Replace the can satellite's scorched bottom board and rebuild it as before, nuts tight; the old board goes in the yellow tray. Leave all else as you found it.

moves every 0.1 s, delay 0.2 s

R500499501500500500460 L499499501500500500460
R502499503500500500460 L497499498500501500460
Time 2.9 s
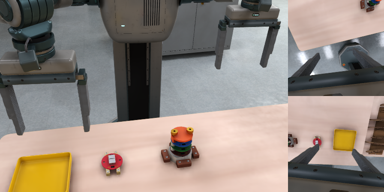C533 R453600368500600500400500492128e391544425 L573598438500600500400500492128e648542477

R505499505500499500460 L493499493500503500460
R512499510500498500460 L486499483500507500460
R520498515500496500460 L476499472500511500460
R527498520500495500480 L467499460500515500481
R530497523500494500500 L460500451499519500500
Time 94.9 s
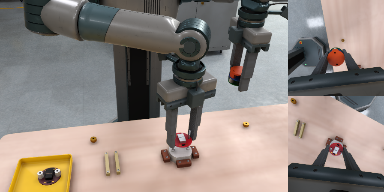C533 R525623383500600500590500544052e446549414 L568604423500600501518501402052e641546465

R499508501
hold
hold
hold
hold
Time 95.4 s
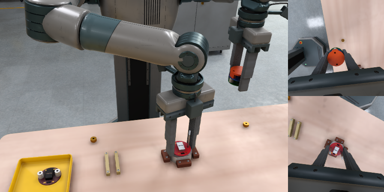C533 R525629383500600500590500544052e446552414 L568604423500600501518501402052e641546465

R499499501500500500510
hold
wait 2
R499495501
R499489501
R499476501
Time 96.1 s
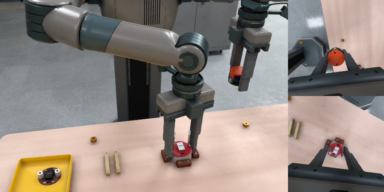C533 R525629383500600500590500544062e446553414 L568604423500600501518501402052e641546465

R499460501
R497447501
R495440500500498500500
R487446499500495500500
R475460496500490500500
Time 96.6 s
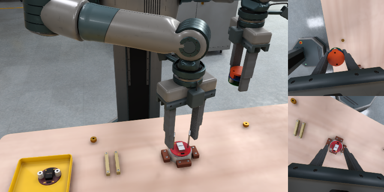C533 R525620383500600500590500544062e446547414 L568604423500600501518501402052e641546465

R460475492500483500500
R445487489501477500500
R434494487501472500500
R428497486500470500500
R426499485500468500500
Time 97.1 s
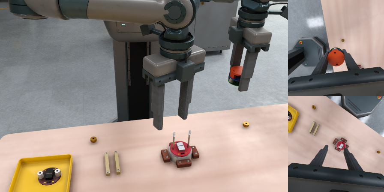C533 R515605381500600500582500557062e436539415 L568604423500600501518501402052e641546465

R425499485500468500500e441505509
R425499485500468500500e444504511
R424499485500468500500
R424499485500468500500
R424499485500468501500
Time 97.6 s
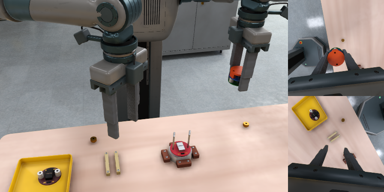C533 R487604375500600500552500586062e413541417 L568604423500600501518501402052e641546465

R425501485500468501500
R426504485500468501500
R430513486500470501500
R438526488500473500500
R451540491500479500500
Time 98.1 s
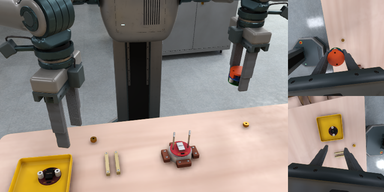C533 R458605369500600500511500599062e393543424 L568604423500600501518501402052e641546465

R467550494500486500500
R481550497500492501500e493524502
R491541499500496501500
R497527500
R499515501
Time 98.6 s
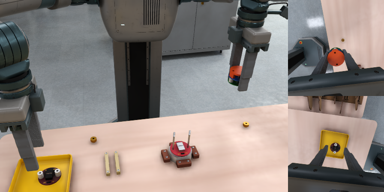C533 R440619365500600500484500599062e383552428 L568604423500600501518501402052e641546465

hold
hold
hold
hold
hold
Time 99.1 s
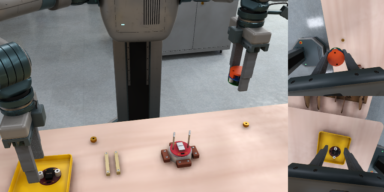C533 R439627365499600500482500598062e382555428 L568604423500600501518501402052e641546465

hold
hold
R501499502
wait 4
R501504500500500500464
R502510500
R501514499
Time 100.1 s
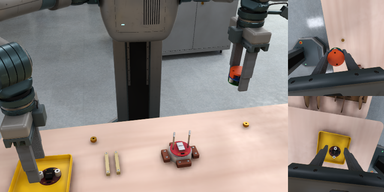C533 R439627365499600500483500598062e382555428 L568604423500600501518501402052e641546465

R501515500
R500511500
hold
hold
hold
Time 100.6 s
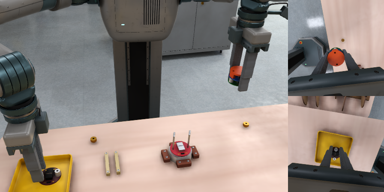C533 R440632365499600501483499598026e383558428 L568604423500600501518501402052e641546465

hold
R500499501499500500474
hold
hold
hold
hold
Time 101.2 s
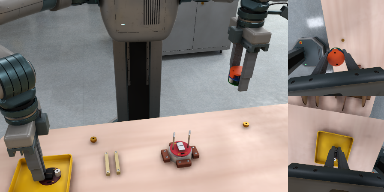C533 R440632364499600500483500598011e383558428 L568604423500600501518501402052e641546465

hold
R500492501
R500484501
R500467501
R503453502
R512442504
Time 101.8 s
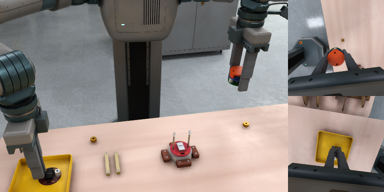C533 R440630364499600500483500598010e383557428 L568604423500600501518501402052e641546465

R523440507501500500500
R540449510
R553462514e533478486
R564477516e539484484
R570488518
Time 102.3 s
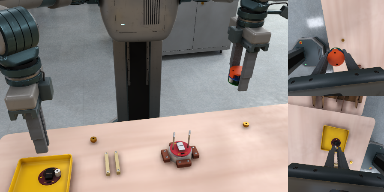C533 R448610366500600500483500598010e386548427 L568604423500600501518501402052e641546465

R573494518
R574498518
R574499518
R574499519
R573499519
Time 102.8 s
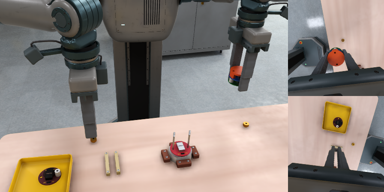C533 R475605372499600500483499598010e403543420 L568604423500600501518501402052e641546465

R573499519
R573499518
R570500518
R561504516
R548509513
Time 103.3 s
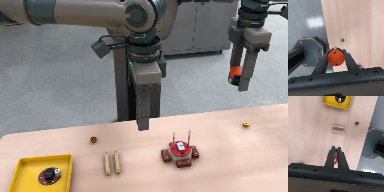C533 R504606379499600501483499598010e425543415 L568604423500600501518501402052e641546465

R531514508
R517516505
R507513503
R502507502
hold
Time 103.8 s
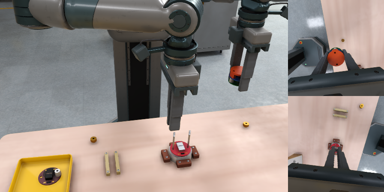C533 R519610382499600500483499598010e440545414 L568604423500600501518501402052e641546465

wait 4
R498499501
hold
hold
R498500501
R498502501
R498504501
R499505501
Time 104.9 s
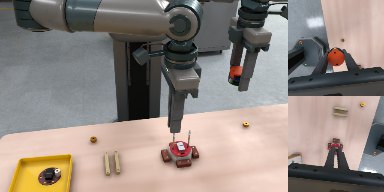C533 R520611383499600500483500598010e441546414 L568604423500600501518501402052e641546465

R499505501
R499504501
R499503501
R499502501
hold
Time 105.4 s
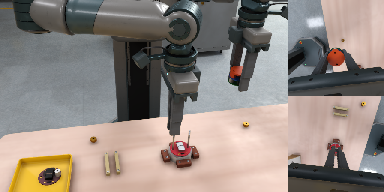C533 R520613383499600500483499598010e440547414 L568604423500600501518501402052e641546465

hold
hold
R499504501
R499510501e501503500
R499518501e502510499
R499523501e502512499
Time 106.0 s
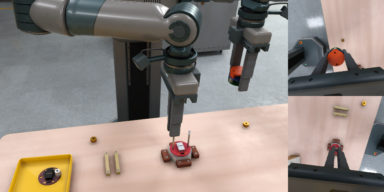C533 R520614383499600500483500598010e440548414 L568604423500600501518501402052e641546465

R499526501
R499526501
R499521501
R499515501
R499508501
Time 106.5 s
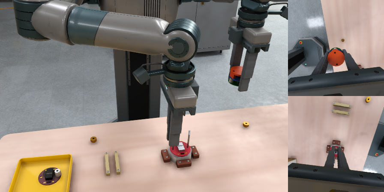C533 R520623383499600501483499598010e440551413 L568604423500600501518501402052e641546465

hold
hold
hold
R499499501500500500515
hold
hold
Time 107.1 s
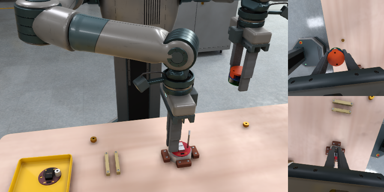C533 R520627383499600500483500598010e440554413 L568604423500600501518501402052e641546465

R499499501
R499495501
R499489501
R499475501
R499459501
R496448500
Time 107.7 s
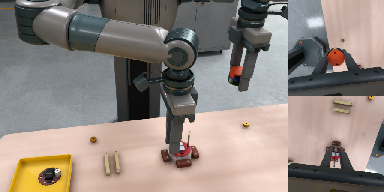C533 R519626383499600500483499598025e440553413 L568604423500600501518501402052e641546465

R491445499
R480453497
R464468493
R447482489
R435491486
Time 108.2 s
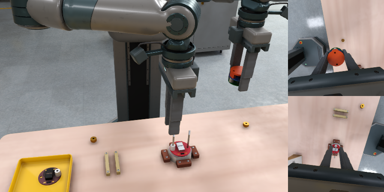C533 R518609382499600500483500598025e439544414 L568604423500600501518501402052e641546465

R428496485
R425498485
R423499484500500500500
R423499484
R423501484
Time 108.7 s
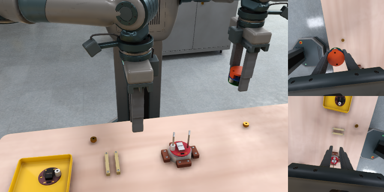C533 R494604377500600500483500598025e419542416 L568604423500600501518501402052e641546465

R423503484
R427512485e454509516
R434524486e460513515
R447538489
R462550493
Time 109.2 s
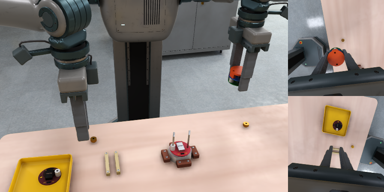C533 R465606370500600500483500598025e397545422 L568604423500600501518501402052e641546465

R477552496
R488543499
R496529500
R499515501
hold
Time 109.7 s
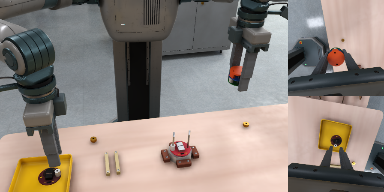C533 R450623367500600501483499598025e388553425 L568604423500600501518501402052e641546465

hold
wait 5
R501499501
hold
hold
hold
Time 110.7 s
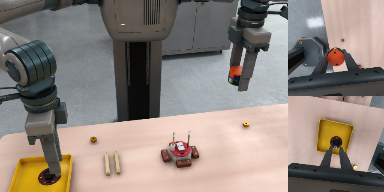C533 R450627367500600500483500598025e388555425 L568604423500600501518501402052e641546465

hold
R500505500
R501510500
R501515500
R501515500
R501511500
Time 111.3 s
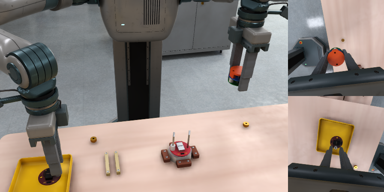C533 R450629367500600500483500598025e388556425 L568604423500600501518501402052e641546465

hold
hold
hold
R499499501
hold
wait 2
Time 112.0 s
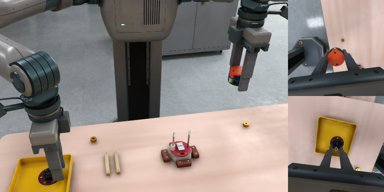C533 R451632366500600500483500598025e389558425 L568604423500600501518501402052e641546465

R500499501500500500474
hold
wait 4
R499492501
R500484501
R500467501
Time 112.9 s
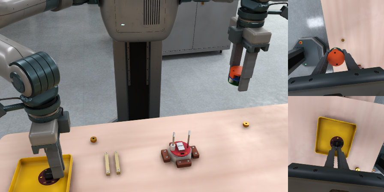C533 R451632366500600500483500598010e389558425 L568604423500600501518501402052e641546465

R503453502
R512442504
R523440507
R540449511
R553462514e537477487
